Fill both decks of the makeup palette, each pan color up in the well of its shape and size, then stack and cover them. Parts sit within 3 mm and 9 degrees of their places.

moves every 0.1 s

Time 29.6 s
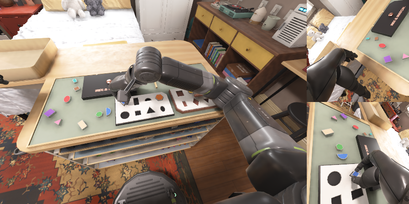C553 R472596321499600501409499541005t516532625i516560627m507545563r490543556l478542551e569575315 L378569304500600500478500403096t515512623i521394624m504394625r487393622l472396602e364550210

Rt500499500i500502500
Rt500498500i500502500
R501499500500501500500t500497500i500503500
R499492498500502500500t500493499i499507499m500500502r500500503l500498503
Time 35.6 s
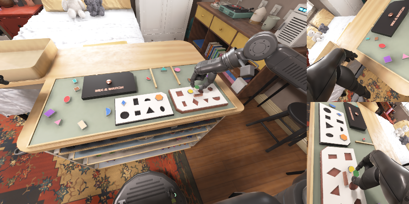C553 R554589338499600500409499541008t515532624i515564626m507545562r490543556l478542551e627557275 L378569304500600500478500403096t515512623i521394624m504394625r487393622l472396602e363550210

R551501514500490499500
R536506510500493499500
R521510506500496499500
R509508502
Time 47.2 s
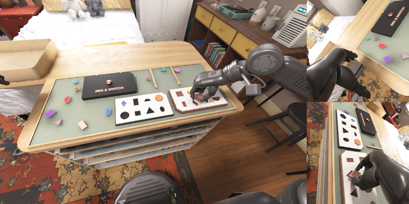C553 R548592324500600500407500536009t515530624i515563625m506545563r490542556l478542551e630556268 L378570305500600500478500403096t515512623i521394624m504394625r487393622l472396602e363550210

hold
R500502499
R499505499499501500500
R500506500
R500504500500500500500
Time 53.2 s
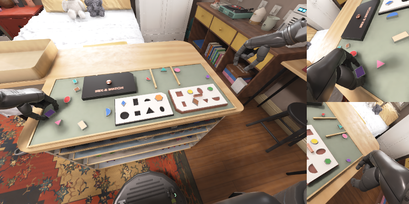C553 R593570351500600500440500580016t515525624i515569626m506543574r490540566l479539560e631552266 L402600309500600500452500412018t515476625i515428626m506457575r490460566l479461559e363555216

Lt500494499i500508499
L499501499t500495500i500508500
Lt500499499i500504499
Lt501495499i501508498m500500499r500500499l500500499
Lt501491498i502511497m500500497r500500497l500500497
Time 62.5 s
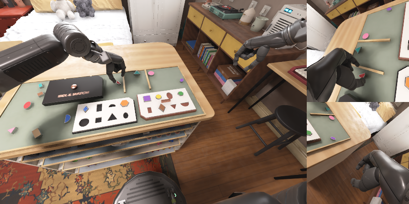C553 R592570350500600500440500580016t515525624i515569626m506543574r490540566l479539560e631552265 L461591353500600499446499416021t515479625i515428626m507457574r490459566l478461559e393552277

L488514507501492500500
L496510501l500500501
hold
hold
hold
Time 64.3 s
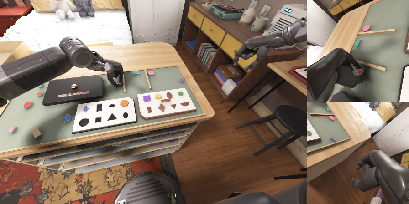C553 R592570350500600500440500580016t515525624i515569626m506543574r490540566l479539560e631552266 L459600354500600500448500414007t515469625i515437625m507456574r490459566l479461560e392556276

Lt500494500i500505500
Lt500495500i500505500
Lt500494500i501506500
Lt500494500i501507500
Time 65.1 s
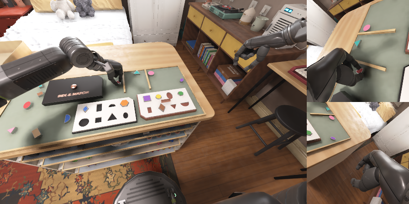C553 R592570350500600500440501580016t515525624i515569626m506543574r490540566l479539560e631552265 L459600353500600500448500415001t515464624i516441625m507456571r490460564l479461558e392555276

L499483495500506500500i501510497m500500497r500500497
L500482491500514500500m500500497r500500497l501500498
L500486486500522500500m500500497r500500497l500500498
L499491483500528500500
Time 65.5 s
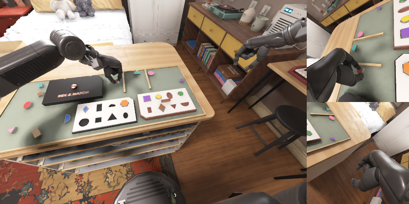C553 R592570350500600500440500580016t515525624i515569626m506543574r490540566l479539560e631552265 L459593350500600501429500430001t515464624i516441626m507456568r490460561l479461555e391554275

L499493482499531500500m500500497r500500497l500500498
L500496481499533500500e503504502
L501497481500533500500m500500497r500499497l500499498e504504503
L500498481500533500500e506505505
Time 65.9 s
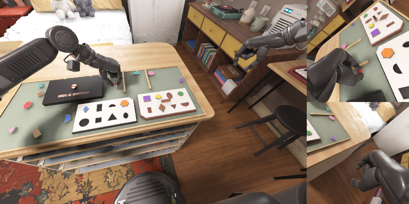C553 R592570350500600500440501580016t515525624i515569626m506543574r490540566l479539560e631552265 L460592342499600500405500470001t515464624i516441626m507456565r491459558l479460553e391556275

L499499481500533500500m500499498l500499498e509505507
L499499481500533500500m500499498r499499499e511503509
L500499481499533500500e513502510
L500500481499533500500e513502510
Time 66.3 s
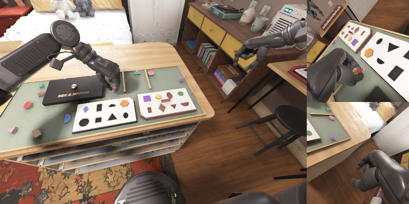C553 R592570350500600500440501580016t515525624i515569626m506543574r490540566l479539560e631552265 L460592334500600500401500517001t515464624i516441626m507455563r490458556l478459551e395558278

L500499481500533500500r500498499l500499500
L499499481500533500500
L500499481500533500500
L500499481499532500500
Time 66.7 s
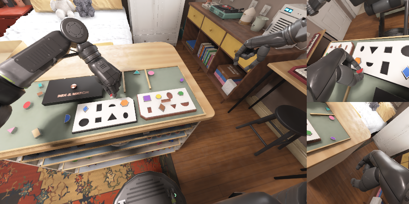C553 R592570350500600500440500580016t515525624i515569626m506543574r490540566l479539560e631552265 L460592327500600501421500561001t515464624i516441626m507455563r490457556l478458551e400559282

L500499481499531501500e513495508
L500499483500529501500e510487507
L499499485500526500500e507483505
L499503489500518500500e505487503
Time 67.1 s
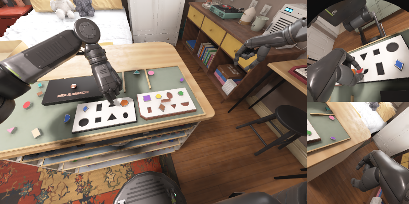C553 R592570350500600500440500580016t515525624i515569626m506543574r490540566l479539560e631552265 L460592320500600500451500587001t515464624i516441626m507455563r490457556l478458551e404554284

L499505493500510500500e504493502
L499504496500505500500
hold
hold
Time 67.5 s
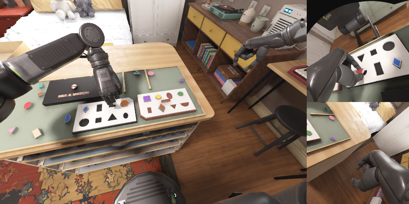C553 R592570351500600500440501580016t515525624i515569626m506543574r490540566l479539560e631552265 L460594319500600500457500590001t515464624i516441626m507455563r490457556l478458551e405553285

hold
L499502500500502500500
L499506500499505500500e505497503
L499506500e504495502
L499503500e501494500
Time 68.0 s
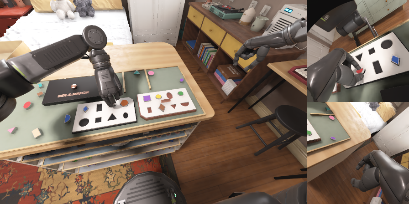C553 R592570350500600500440501580016t515525624i515569626m506543574r490540566l479539560e631552265 L460596319500600499461501592001t515464624i516441626m507455563r490457556l478458551e406552286

L499501499
hold
hold
L500500499t501493498i501507498
Lt500498499i500502499
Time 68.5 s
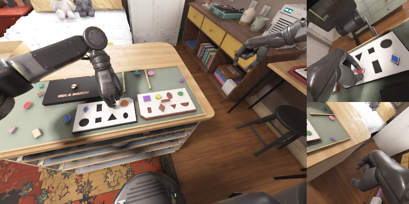C553 R592570350500600500440500580016t515525624i515569626m506543574r490540566l479539560e631552265 L460597320500600499461501592001t515464624i516441626m507455563r490457556l478458551e406551286

Lt500501500i500499500
Lt500501500i500499500
Lt500502500i500498500
L498498498t500502500i500498500
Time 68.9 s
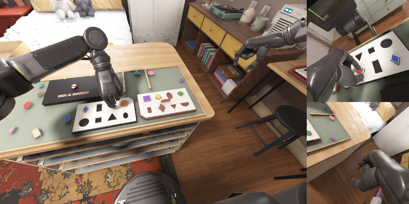C553 R592570350500600500440500580016t515525624i515569626m506543574r490540566l479539560e631552265 L460597320500600499461501592004t515467624i516439626m507455563r490457556l478458551e406552286

L495490498501498500500t500503500i499496500
L489482499501495500500t500503500i499497500m500500502r500501502l500501501
L471483499500486500500m500501507r500502506l500500503
L453490498500476500500m500501505r500501504l500501504e462496474
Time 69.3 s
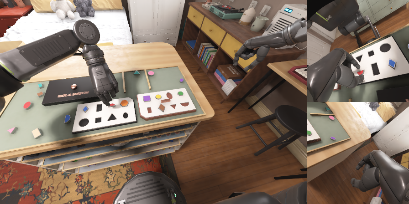C553 R592570350500600500440500580016t515525624i515569626m506543574r490540566l479539560e630552265 L454592320500600500453500588009t515470624i515435626m507456565r490458558l478459552e401550283

L438496497500469500500t500501500i500501500m500502505r500503504l501503504e453498464
L434498497500467500500m499502504r500502504l501502505e455500459
L432499498500465500500e460502458
L432499498500465500500m500500502r500500502e465501457
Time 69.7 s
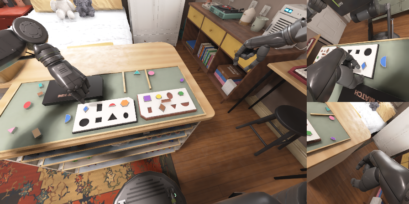C553 R592570350500600500440500580016t515525624i515569626m506543574r490540566l479539560e631552265 L428591319500600500417500556008t515470624i515435626m506458571r490460564l479461558e382549266

L431499498500465500500m500499502r500500502l500500501e471501459
L430499498500465500500e476501461
L431499498501465500500r500499501e480500463
L432500497500465501500m500499501e484501467
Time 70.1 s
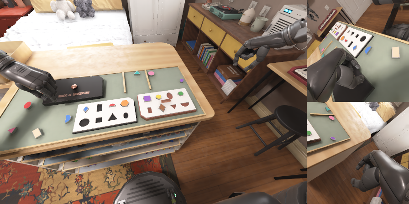C553 R593570351500600500440500580016t515525624i515569626m506543574r490540566l479539560e631552266 L399591319500600500400501508009t515471624i515436626m506457573r490460566l478461559e371550249

L439499498500469501500m500499501e489501474
L446500498501473501500m500499501e492500480
L463506498501481501500
L479510499500489501500
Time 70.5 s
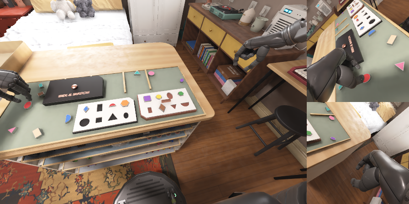C553 R592570351500600500440500580016t515525624i515569626m506543574r490540566l479539560e631552266 L377592319500600500405500469009t515471624i515436626m506456574r490460566l478461559e368551240

L491509499
L498502500500499500500
hold
hold
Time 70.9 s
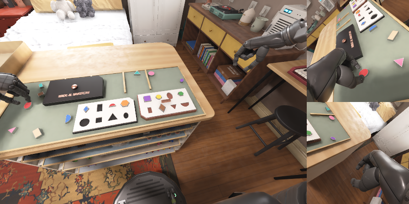C553 R592570351500600500440501580016t515525624i515569626m506543574r490540566l479539560e631552266 L375595319500600499406500466009t515471624i515436626m506456574r490460566l478461559e367551240

hold
L500499499
hold
L501500499
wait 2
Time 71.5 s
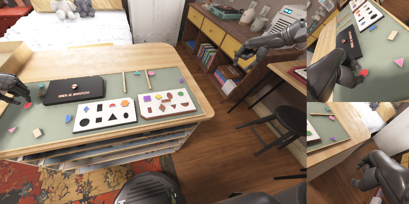C553 R592570351500600500440500580016t515525624i515569626m506543574r490540566l479539560e631552266 L375595319500600499406500466009t515471624i515436626m506456574r490460566l478461559e367551240

hold
L500501499t500505500i500495500
L500502499t500508500i500492500
L500503500501501500500
L500504499
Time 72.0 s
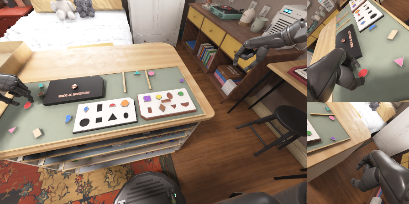C553 R592570351500600500440500580016t515525624i515569626m506543574r490540566l479539560e631552266 L375596319500600500406500466019t515477624i515429626m506456574r490460566l478461559e367552240

L500504499
L499504499
L499505499
L500506499
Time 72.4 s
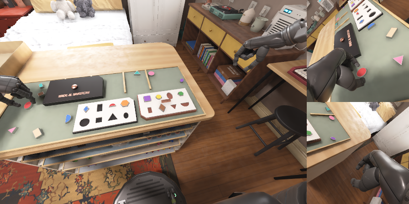C553 R592570351500600500440500580016t515525624i515569626m506543574r490540566l479539560e631552266 L374598319500600500406500467021t515478624i515428626m506456574r490460566l478461559e367553240

L500506499
L500505500
hold
L500500499
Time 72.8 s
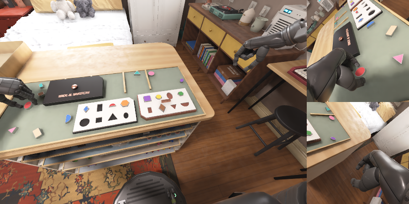C553 R592570351500600500440500580016t515525624i515569626m506543574r490540566l479539560e631552266 L374600319500600500406500466021t515478624i515428626m506456574r490460566l478461559e367554240

hold
hold
Lt501494500i500506500
L500499499
Lt500495500i500507499
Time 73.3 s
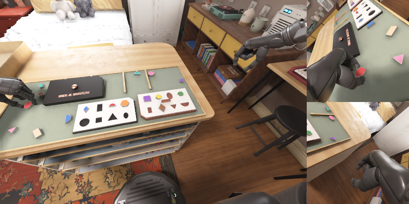C553 R592570351500600500440501580016t515525624i515569626m506543574r490540566l479539560e631552266 L375600319500600500406500466014t515473624i515432626m506456574r490460566l478461559e367554240

L499500499t500496500i500507499
Li500506500
Lt500500499i500501500
Lt500496499i501505498m500500499r500500499
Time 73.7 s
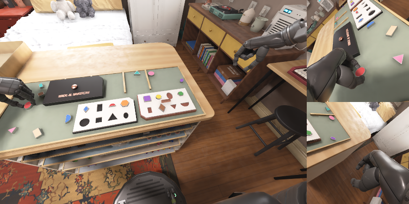C553 R592570351500600500440500580016t515525624i515569626m506543574r490540566l479539560e631552266 L375600319500600500406500466012t515473624i515434626m506456574r490460566l478461559e367554240

Lt500492498i501508497m500500497r500500497l501500497
hold
L500497499m500500497r500500497
L501488499t501493498m500500497r500500497l501499498
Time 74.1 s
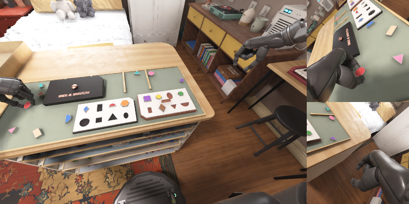C553 R592570351500600500440501580016t515525624i515569626m506543574r490540566l479539560e631552266 L375600319500600500406500466010t515472624i515436625m507456571r490460562l479461556e367554240

L506478500m500500497l501499498
L520474501500501500500m500500497r500500497l500500498
L537475502m500500497l500500498e500490500
L552483504500501500500m500500497r500499497l500500498e500492501
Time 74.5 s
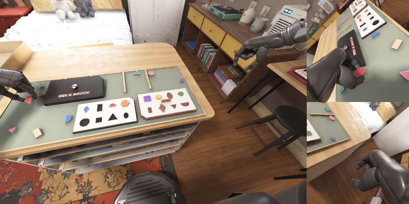C553 R593570351500600500440501580016t515525624i515569626m506543574r490540566l479539560e631552266 L385590320500600500405500467010t515471624i515436625m507456567r490460559l479460553e367550240

L561491505500502500500e502495505
L564497506m500500497l500499498e504498511
L566497506r499499499e506498516
L565500505500501499500e507500518
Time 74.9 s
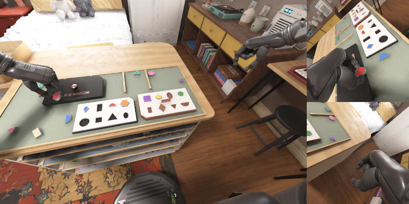C553 R592570351500600500440501580016t515525624i515569626m506543574r490540566l479539560e631552266 L412589322499600500405499469010t515471624i515436625m507456563r490458557l479459551e369549244

L565499506501502499500e510497523
L564499506m500499499r500499499l500499500e513497527
L565498505501502500500e515495528
L565499505e519495532
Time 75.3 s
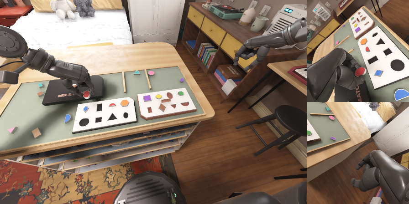C553 R592570350500600500440501580016t515525624i515569626m506543574r490540566l479539560e631552266 L440588325499600500404499472011t515471624i515436625m507455562r490457556l478458551e374547254

L564499505500502499500e523494534
L565499506e527493535
L565499506501501499500
L565499505501502500500
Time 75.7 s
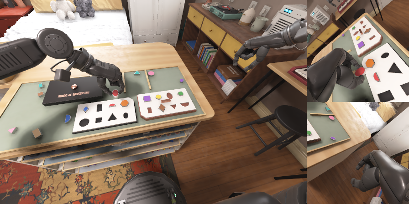C553 R592570351500600500440500580016t515525624i515569626m506543574r490540566l479539560e631552266 L467589328500600500403500474011t515471624i515436625m507455562r490457556l478458551e385544269

L564500505e539494535
L565499506501501499500e543492533
L564499506501501499500e545493530
L564498505501502499500e549495528
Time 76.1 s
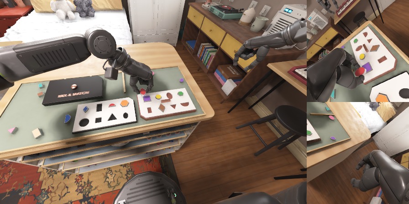C553 R592570350500600500440501580016t515525624i515569626m506543574r490540566l479539560e631552265 L495589330500600500403500476011t515471624i515436625m507455562r490457556l478458551e403541283

L562499505e552497525
L557499505500501500500e551497520
L548501504500501500500e545500515
L532505503e530504509
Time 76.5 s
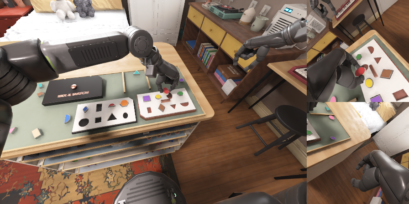C553 R592570350500600500440501580016t515525624i515569626m506543574r490540566l479539560e630552265 L517589332499600499402499479011t515471624i515436625m507455562r490457556l478458551e423540292

L518509501e518506505
L506507500501500499500
hold
L499500499
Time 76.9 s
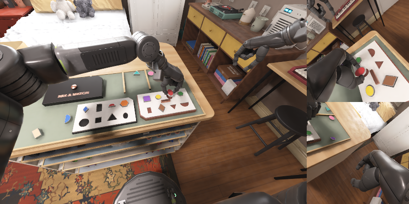C553 R592570351500600500440500580016t515525624i515569626m506543574r490540566l479539560e630552266 L520592333500600500402500479011t515471624i515436625m507455562r490457556l478458551e428542293

hold
hold
L499502498
L499505498501499500500
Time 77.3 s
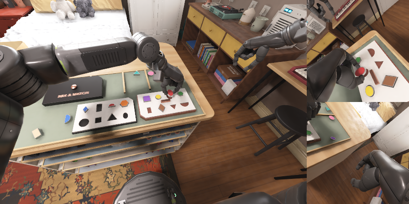C553 R592570351500600500440500580016t515525624i515569626m506543574r490540566l479539560e630552266 L520593333500600500402500478011t515471624i515436625m507455562r490457556l478458551e428542293

L499505498
L499503499
L499502499
hold
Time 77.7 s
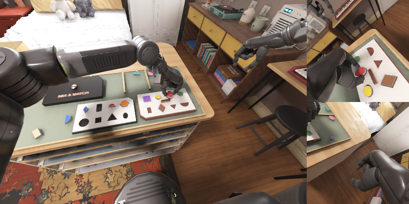C553 R592570351500600500440500580016t515525624i515569626m506543574r490540566l479539560e630552266 L520595333500600501403500478011t515471624i515436625m507455562r490457556l478458551e427543293

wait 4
L499498498
hold
hold
hold
R490498500500498500500t500503499i500496499 L499499499t500496499i500504499
R480498502500495500500t501508498i501492498m500500498r500500498l500501498 L499500499t500501500i500501500
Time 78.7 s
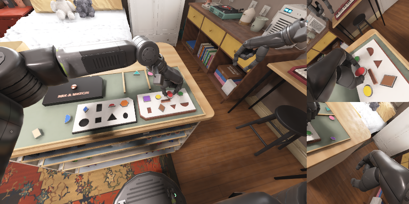C553 R591570351500600500439500579015t515526624i515568625m506543574r490540566l479539560e630552266 L520595333500600501403500478011t515472624i515436625m507455562r490457556l478458551e427543293

R468499505500492500500t500502500i500498500m500500501r500500501l500501500 Li500499500
R459499507500489500500t500504499i500496499m500500499r500500499l500500499 Lt500501500i500498500
R449501509500487500500t500497501i499503501m500500501r500500501l500500501 Lt500502500i500497500
R443503510500485500500m500500501 L499497499
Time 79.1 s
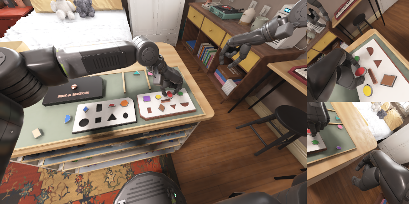C553 R575571354500600499428501569008t515530623i515563625m506543573r490540565l478539559e625555277 L520595333500600501403500478014t515473624i515433625m507455562r490457556l478458551e427543293

R440509510501485500500 L499488498m500501502r500501502l500501501
R442515509501485500500 L497478498500499500500t500501500i500499500m500501507
R445523508500486501500e476511528 L489467496500497500500t500501500i500499500m500501509r500502506l501502505e493480496
R451529508500487501500 L479461494500494500500i500499500r500501504l501501504e482475491
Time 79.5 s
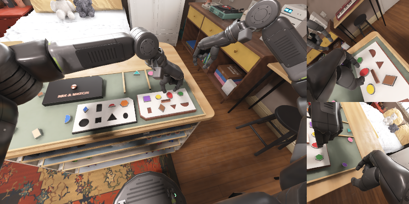C553 R551577358500600499415500552012t515527624i515566626m507543574r490540566l478539559e614559291 L519587332500600501403500476016t515475624i515431625m507456569r490459559l478460553e426539292

R463533505501491500500 L464461492500491500500i500499500m499500502e469474485
R474535503501494500500 L453465490500488500500t500501500m499500502r500500502l500500502e459477479
R487530501 L445473488499485500500m500500502e453482474
R495522500500499500500 L442481487499484500500t500501501m500500502r500500502l500500502e452487470
